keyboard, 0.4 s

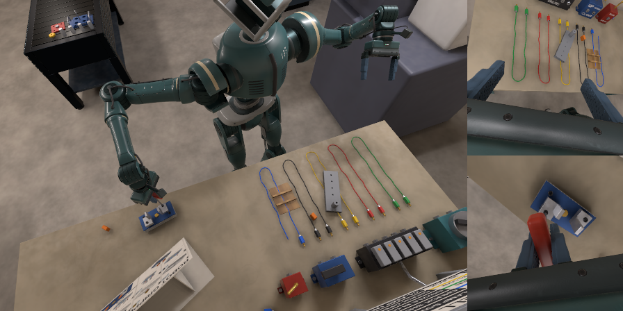R -360 879 332, 1 100 -1, -24 -1 -97, 16. L 487 704 718, -5 68 -73, -96 -23 -14, 110. Base. Camera 1025, -6 87 50, 100 7 0

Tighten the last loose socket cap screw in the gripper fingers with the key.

R> a1 r1 w1 q47 x16
